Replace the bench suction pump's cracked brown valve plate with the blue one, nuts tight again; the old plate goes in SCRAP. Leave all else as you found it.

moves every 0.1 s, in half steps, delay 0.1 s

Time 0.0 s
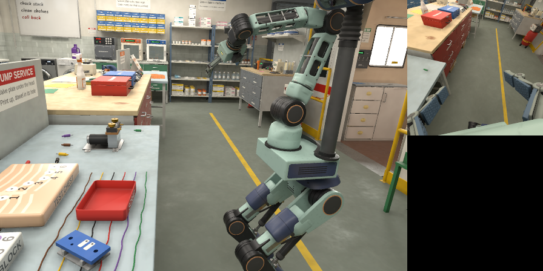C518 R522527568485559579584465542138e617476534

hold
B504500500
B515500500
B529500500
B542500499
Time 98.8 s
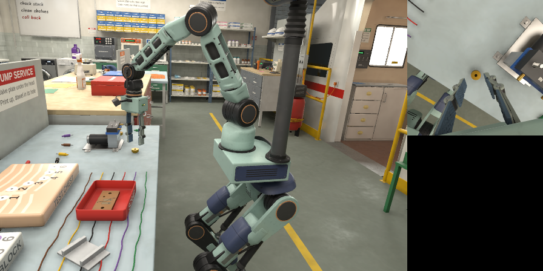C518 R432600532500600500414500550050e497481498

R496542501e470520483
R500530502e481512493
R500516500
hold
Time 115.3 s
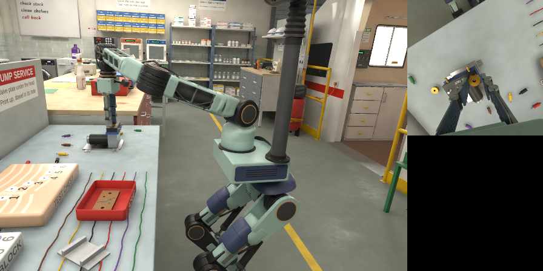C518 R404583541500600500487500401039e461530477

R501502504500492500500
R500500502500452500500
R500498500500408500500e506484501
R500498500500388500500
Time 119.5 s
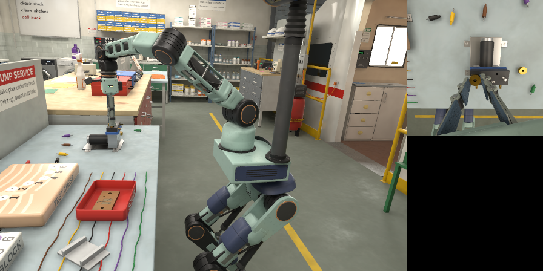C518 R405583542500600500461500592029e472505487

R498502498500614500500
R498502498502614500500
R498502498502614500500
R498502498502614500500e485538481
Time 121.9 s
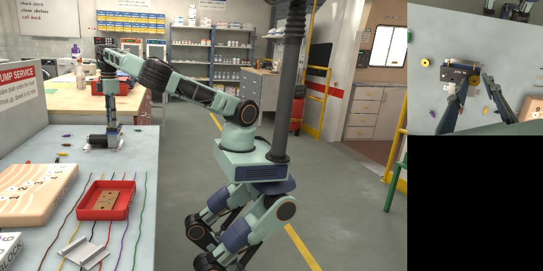C518 R405584542500600500560500420040e463526478

R500500502500386500500
R500500500500386500500
R500498500500386500500
R498500500500384500500e511476508
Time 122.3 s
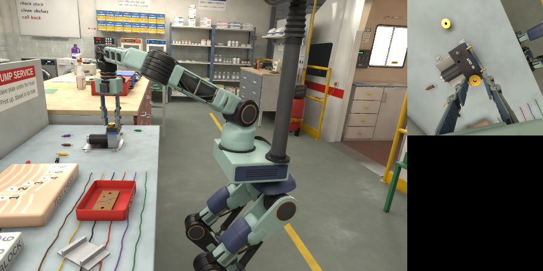C518 R405583541500600500600500495040e465520479

R500500500500386500500
R500500500500386500500
R500498502500386500500
R500498502500386500500
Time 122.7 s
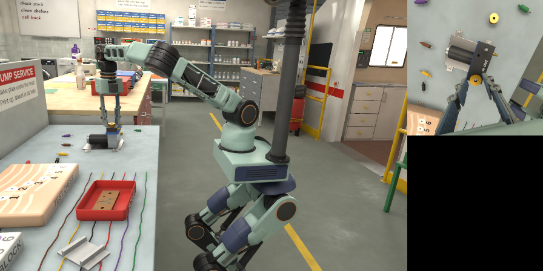C518 R405584541500600500568500573040e468514481

R500498500500384500500e512472514
R500500500500384500500
R500502500500386500500
R500500500500386500500
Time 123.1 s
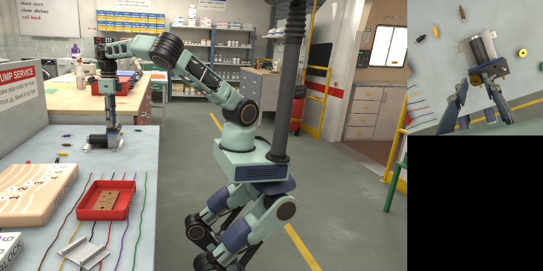C518 R405583541500600500487500599040e471507485

R500498500500386500500
R500498500500386500500
R500500502500386498500e512480524
R500500502500386498500
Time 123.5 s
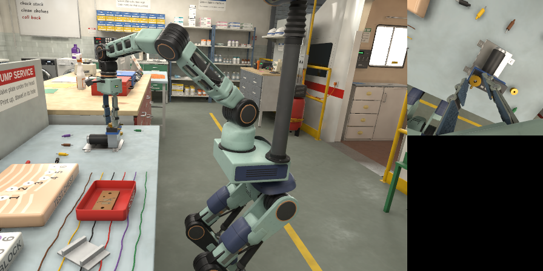C518 R405583541500600500416500554040e475500491

R500500500500386500500
R500498500500394500475
R500500500500434500500
R500500500500476500500
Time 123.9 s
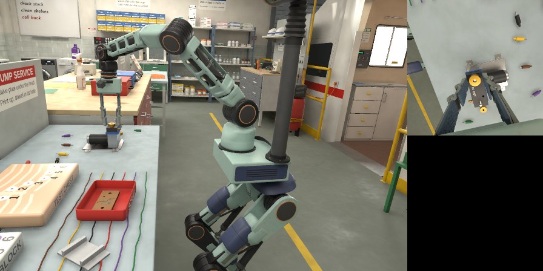C518 R405583541500600500404500473039e477496496

hold
hold
hold
hold
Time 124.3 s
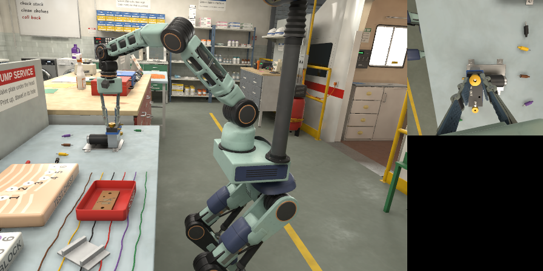C518 R405583541500600500407500463028e478495497

hold
R498500500500546500500
R498500500500590500500e486520473
R498500500500604502500
R498500498500608502500
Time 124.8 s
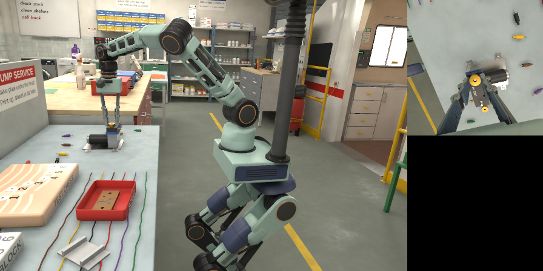C518 R405583542500600500400500495028e476497495

R498500498500608502500
R498500498502608502500
R498500498502606502500e486528472
R498500498502608502500
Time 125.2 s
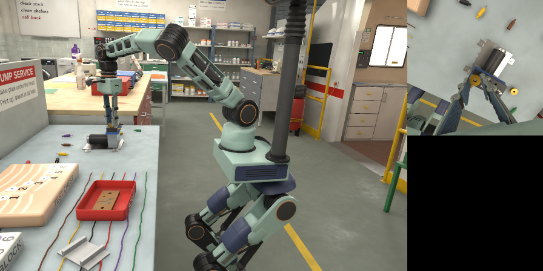C518 R405583542500600500428500570028e474502489

R498502498502610502500
R498502498502608500500
R498502498502608500500e485534477
R498502498502606500500
